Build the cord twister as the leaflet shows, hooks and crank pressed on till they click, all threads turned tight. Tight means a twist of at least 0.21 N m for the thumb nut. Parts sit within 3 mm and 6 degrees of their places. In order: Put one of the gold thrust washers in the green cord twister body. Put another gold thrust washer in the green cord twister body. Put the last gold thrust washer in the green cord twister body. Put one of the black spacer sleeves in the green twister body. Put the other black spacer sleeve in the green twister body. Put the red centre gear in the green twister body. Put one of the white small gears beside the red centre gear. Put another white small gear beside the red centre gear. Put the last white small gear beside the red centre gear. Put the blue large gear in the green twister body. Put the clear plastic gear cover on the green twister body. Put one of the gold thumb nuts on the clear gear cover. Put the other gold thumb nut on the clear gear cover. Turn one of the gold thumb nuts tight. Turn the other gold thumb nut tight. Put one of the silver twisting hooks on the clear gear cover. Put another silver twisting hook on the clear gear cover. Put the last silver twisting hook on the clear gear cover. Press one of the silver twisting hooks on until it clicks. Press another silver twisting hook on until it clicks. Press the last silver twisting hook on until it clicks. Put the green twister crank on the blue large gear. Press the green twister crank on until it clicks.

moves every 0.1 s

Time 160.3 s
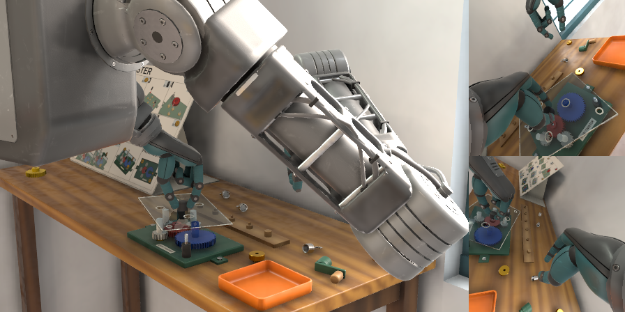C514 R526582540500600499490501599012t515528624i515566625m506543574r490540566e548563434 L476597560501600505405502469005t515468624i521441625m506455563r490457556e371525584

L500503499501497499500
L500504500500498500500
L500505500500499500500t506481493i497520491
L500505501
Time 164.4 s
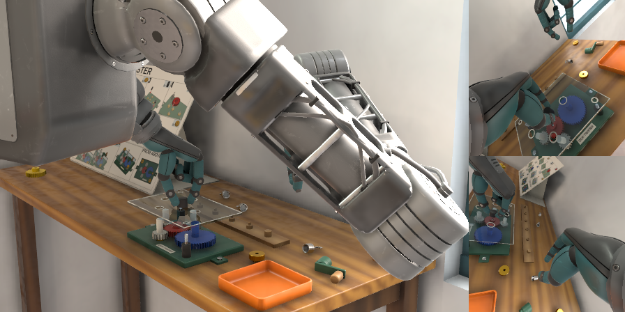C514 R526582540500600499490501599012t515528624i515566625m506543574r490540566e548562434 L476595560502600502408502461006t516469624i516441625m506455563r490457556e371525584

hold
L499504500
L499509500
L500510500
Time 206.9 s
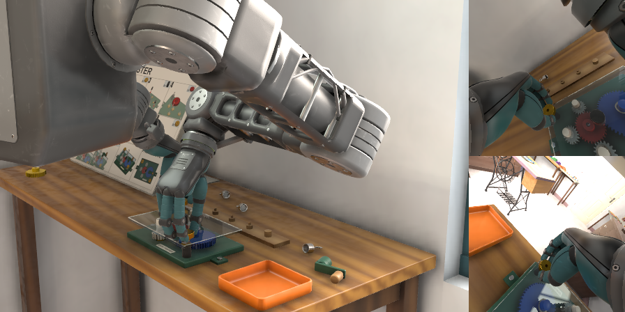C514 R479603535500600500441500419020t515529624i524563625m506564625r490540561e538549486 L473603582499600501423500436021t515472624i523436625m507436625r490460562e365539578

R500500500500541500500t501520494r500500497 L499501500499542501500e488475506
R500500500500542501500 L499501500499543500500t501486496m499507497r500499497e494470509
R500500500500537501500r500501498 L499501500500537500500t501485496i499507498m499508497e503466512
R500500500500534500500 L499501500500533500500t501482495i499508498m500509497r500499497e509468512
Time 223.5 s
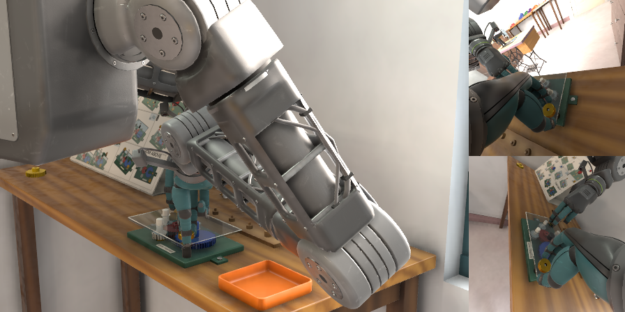C514 R480604535500600498486502599033t515523624i523571626m506570625r490541566e536572440 L473603582499600501512499599032t514477624i524429626m506429626r490460566e400528583

R500500500500441501500 L499500500500441499500
R501500500500442502500 L500499500500442499500e444497502
R500499501500446502500 L500499500500445499500
R499499501500449502500 L499500500500449498500e458488499
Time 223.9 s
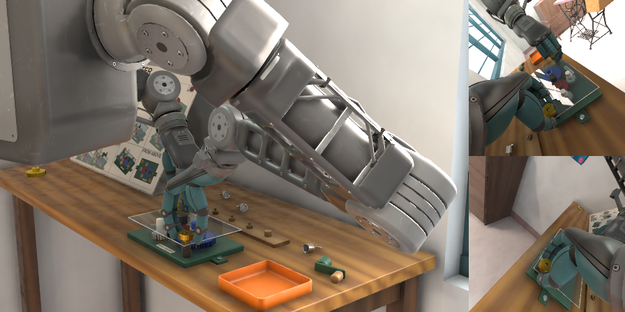C514 R480604535500600499419501559034t515523624i523571626m506571625r490541566e549560449 L473603583498600501436498577032t514477624i524429626m506429626r490460566e379527585

R499499501500453501500 L499500500500454498500e468482500
R500499501500459501500 L499499500500460499500
R500500500500465501500 L500499499500465499500
R499500499500468500500 L500500498500468499500e487494498
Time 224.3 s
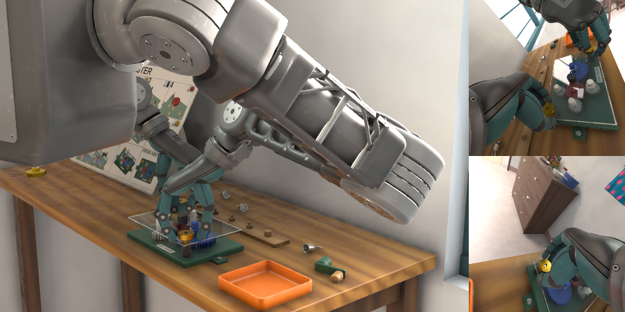C514 R479603536499600499400499504034t515523624i523571626m506571625r490541566e548556461 L473603583498600501404498529032t514477624i524429626m506429626r490460566e369520585

R499500500500469500500 L500500498500469499500e486507495
R499500500500468500500 L500500498500468499500e485520492
R500500500500467500500 L500500499500466499500e486530489
R500500500500465499500 L501500499500465499500e490536487
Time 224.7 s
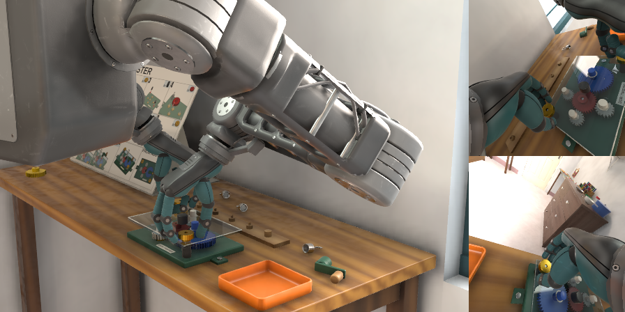C514 R479604535499600500408499460034t515523624i523571626m506571625r490541566e544554472 L473603582499600500401499485032t514477624i524429626m506429626r490460566e363527582

R500499500500458499500 L501499501500458500500e497545483
R500500500500451500500 L501499502500451500500
R500499500500463500500 L500499501501461499500
R500500500500483499500 L501499501501481499500
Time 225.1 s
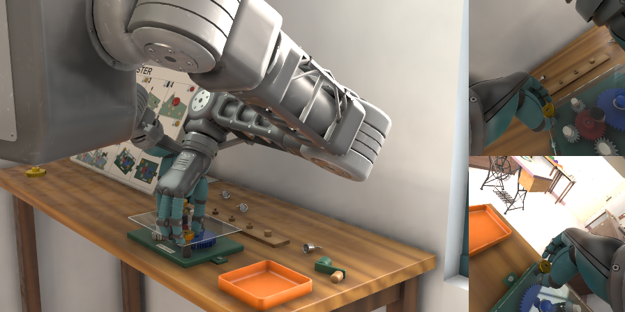C514 R479603535499600500446499416034t515523624i523571626m506571625r490541566e538550485 L473603582500600500426500433032t514477624i524429626m506429626r490460566e365542576

hold
R500501500500500500500t500503500i500496500m500496500 Lt501497501i500505500m500504500
Rt500504500i500494500m500495500 Lt501496501i500506500m500505500
Rt500504500i500494500m500495500 Lt500495500i500507500m500505500
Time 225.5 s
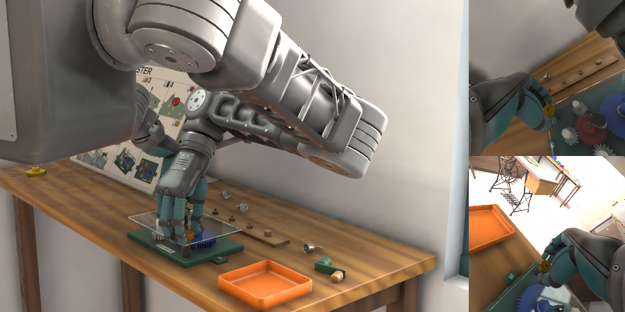C514 R479603535499600500449499414030t515524624i523569626m506569625r490541566e537550486 L473603582500600500429500430029t515475625i524432626m506431626r490460566e365542576

Rt500503500i500494500m500495500 Lt500494500i500507500m500506500
Rt500499500i500494500m500495500 Lt500499500i500504500m500506500
Rt500501500i500498500m500499500 Lt500496499i500503499m500502499
Rt500509498i499496498m500496498r500500499 Lt501488497i499506498m500504498r500500499
Rt501517496i499493497m500493497r500500497 L499501499t502480494i498510497m500507496r500500497
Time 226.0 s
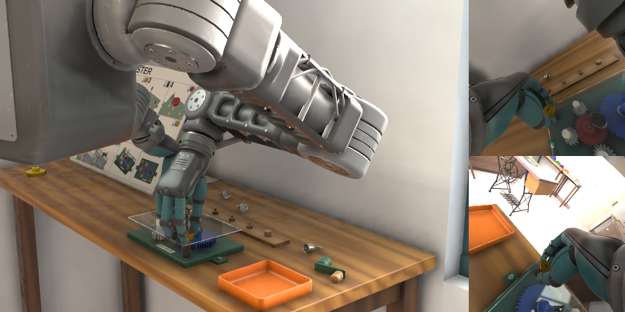C514 R479603535499600500448499414024t515525624i524564626m506565626r490541566e537550486 L473603582500600500429500430023t515473625i524436626m506436626r490460566e365542576

R500500501500501500500t502520494i499490497m500491496 L500500499500502500500t502478493i498511496m500509496
R500500500500517500500r500500497 L500501499500517501500t502478493i498513496m499510496r500500497
R500500500500537500500t502519494i498489497m499490496r500500497 L500501499500538501500r500500497e488478507
R500500500500546500500 L500501499500546500500e492463513
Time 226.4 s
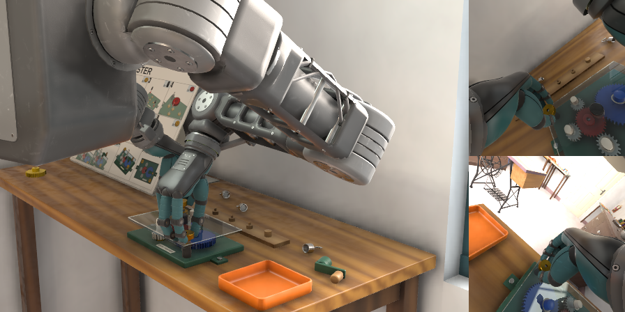C514 R479603535499600500430499429020t516528624i524563626m506564625r490541561e540552481 L473603582498600500414499450020t514471624i524437626m506436625r490460562e363538577

R500500500500542500500r500500497 L499501499499542500500m500510496r500500497e502460515
R500500500500537500500 L499501500499537500500e510459515
R501500500500534500500r500501497 L499501500500534500500r500499497e513467512
R501500500500533501500 L499501501500532500500
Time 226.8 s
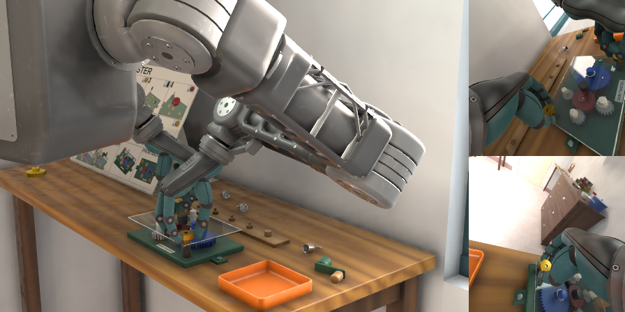C514 R479603535500600499404500471020t516528624i524563626m505564625r490541559e546555468 L473603582499600500400499496020t514471624i524437626m506436625r490459559e365523583

R501500500500532501500 L499501501500532501500
R501500500500531500500r500501499 L499501501500532501500t503479493r500499499
R501500501500534500500 L499501501500535501500
R501500501500541500500 L499501501499541501500
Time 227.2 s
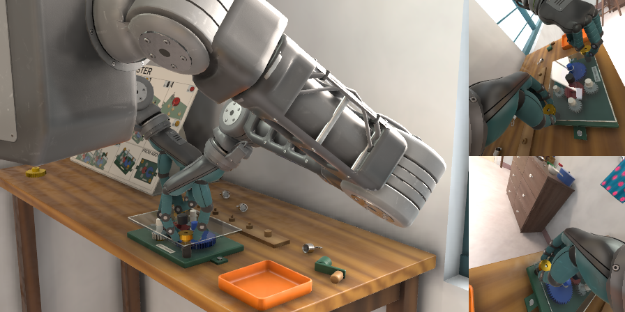C514 R479604535499600499402500522020t516529624i524563626m505564625r490542556e549557457 L473603582499600501411499546020t516471624i525437626m506436625r490458557e371523584

R500500500500547500500e498514465 L500501500499548501500e534511502
R501501500500552499500e487523463 L500501500499553500500
R501501500500555499500 L499501500500556500500
R501501500500557500500 L499501500500558501500
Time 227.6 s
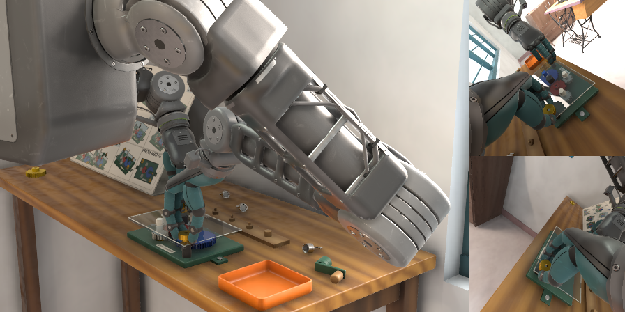C514 R479604535499600499433500574020t516529624i524563626m505564625r490542556e545565444 L473603582500600500453500588020t516471624i524437626m506436625r490458556e386527585

R501501500500559500500 L500501501500559502500e557500494
R501501500500560500500 L500501500500560501500
R501500500499560499500 L500501500501560501500e549494490
R501500499499560499500 L500501500501560501500
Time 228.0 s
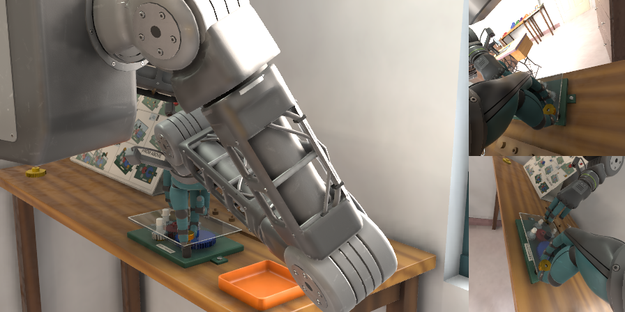C514 R479604535498600499519502598020t516529624i524563626m505564625r490542556e527578440 L473603582500600500543500590020t516471624i524437626m506436625r490458556e407526582

R501501499499557499500t500515496i498490497m501492497r500501499 L500501501501558501500t501483495i498511496m500508497r500499499
R500500499500539499500t500506499i499496499m500497499r500501500 L500501501500539501500t500494499i499504499m500503499e519494494
R500500499t500499500i500501500m500501500r500499500 L500501500501517501500t500501500i500499500m500499500r500501500
R501500499499503499500t500497500i500503500m499503500r500499501 Lt500503500i500497500m500497500r500501501
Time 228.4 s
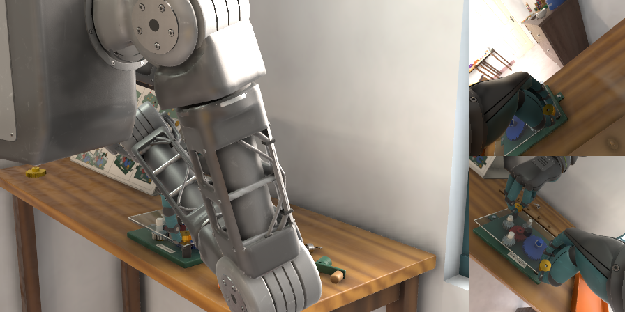C514 R479604535498600500568502573022t516528624i524564626m506565626r490543556e510585444 L473603582500600500584501554022t515472625i524436626m506435625r490457556e416524579

Rt500495500i500505500m499504500 L500501500t501504500i500495500m500496500
Rt499494500i499507499m500506500r500499504 Lt500506500i500492500m500493500r500501504
Rt499498500m501504500r500499505 Lt500503500i500494500m500496500r500501505
Ri500502500r500498506 Li499498500r500502506
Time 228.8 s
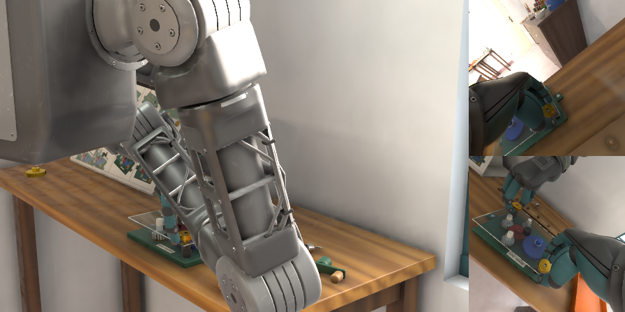C514 R480604535498600499568502573034t515522624i524572625m505570625r490541560e510585444 L473603582499600501584500554034t515478625i524428626m506429625r490459560e416524579

R499501500500497500500r500499505 L500500500500498500500i499501499r500501505
R500501501500479500500r500499504 L500500500500479500500r500500504
R500500501500457500500i500499500e547485486 L500500500500457500500e480507506
R502500500501443500500 L500500500500443500500
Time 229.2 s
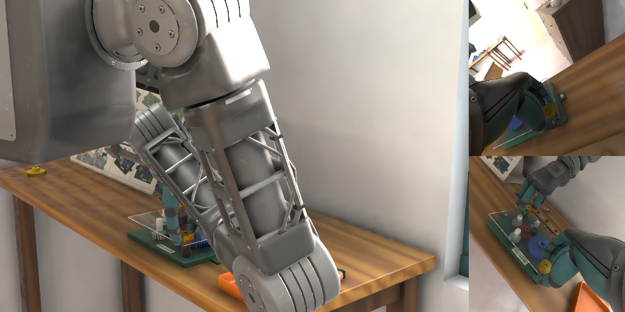C514 R479604535499600498545502589033t515523624i524571626m506571625r490540565e519582442 L473603582499600501566500575034t515478625i523429625m506429625r490460565e413526580

R501500499501440500500 L501500501500441499500r500500501e457505510
R500500499500440501500 L499500501500440499500
R499500500500440501500 L498500500500440499500e446500509
R500500501500441501500 L499500500500441499500
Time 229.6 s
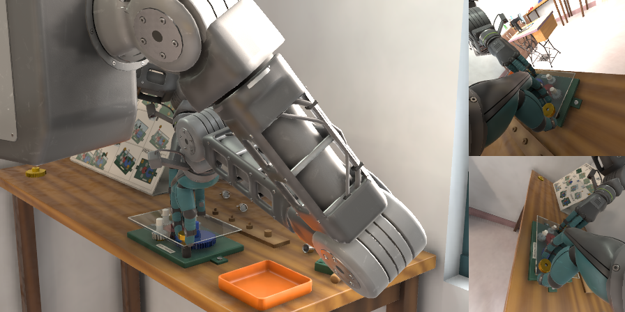C514 R479604535500600498464502593033t515523624i524571626m506571625r490540565e541569441 L473603582499600501489499599034t515478625i523429625m506429625r490460566e394527584

R500500501500443501500i500500499 L499499500500442499500
R500500501500446502500 L499499500499446499500
R500500500500449502500 L499499499500449499500e459487499
R500499500500454501500e498492533 L499500499500454499500e470480500
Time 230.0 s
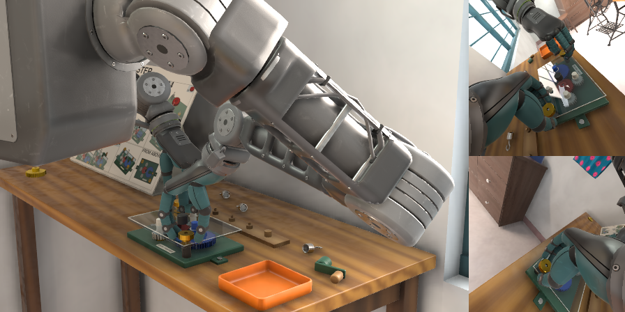C514 R479604535500600499409500542033t515523624i524571625m506571625r490540565e549559452 L473603583498600501423498564034t515478625i523429625m506429625r490460566e375525585

R499499500500460501500i500500501 L500500499500460499500
R499500501500466501500 L499500499500466499500
R500500500500468500500 L500500498500469499500e487495498
R501500500500469499500 L500500499500469499500e485508495
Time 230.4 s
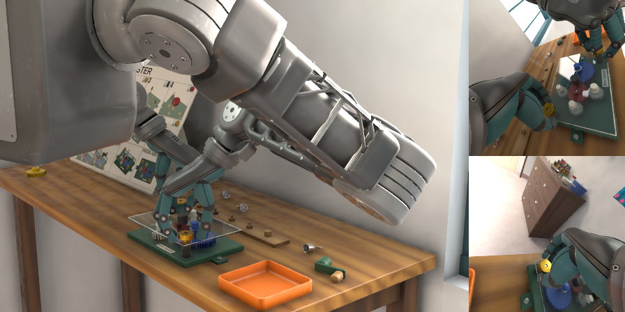C514 R479604535499600500400499492033t515523624i524571626m506571625r490540565e546557464 L473603582499600501402499518034t515478625i523429625m506429625r490460566e368519584

R500500500500468499500 L500500498500468499500e485521492
R499500500499467500500 L500499499500467500500e487531489
R499500500499466500500 L501499500500466500500e491534488
R500499500500459500500 L501500501500458500500e497544484
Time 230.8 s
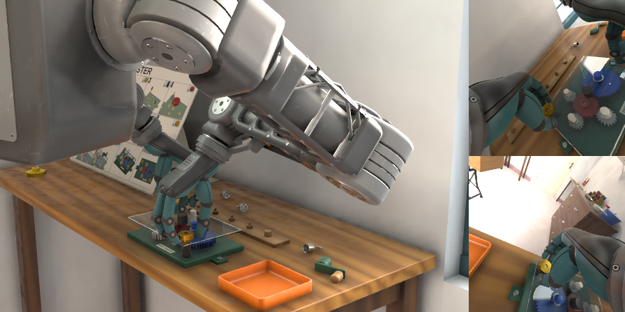C514 R479604535499600499415499448033t515523624i524571626m506571625r490540565e542554475 L472603582498600500404498473034t515478625i523429625m506429625r490460566e363530581

R500500500501452500500e483484537 L501500501501451499500
R500499500500463500500 L500500500501461499500e510530490
R500499500500483499500 L501498501
R501500500 L500500501501496500500
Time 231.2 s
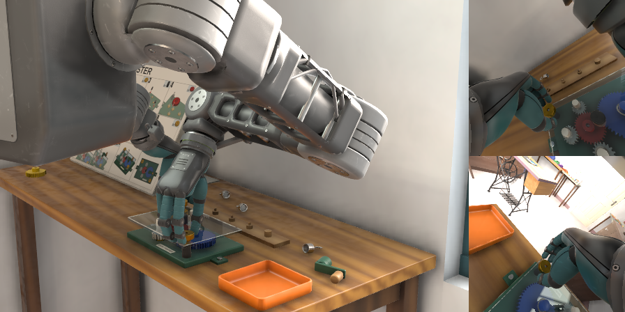C514 R479603535499600500449499414033t515523624i524571626m506571625r490540565e537550486 L472603582499600500428500430034t515478625i523429625m506429625r490460566e365542576

Rt500503500i500495500m500496500 Lt500496500i500502500m500504500
Rt500504500i500494500m500495500 Lt500495500i500504500m500505500
Rt500504500i500494500m500495500 Lt500495500m501505500
Rt500504500i500494500m500495500 Lt500495500i500504500m501505500
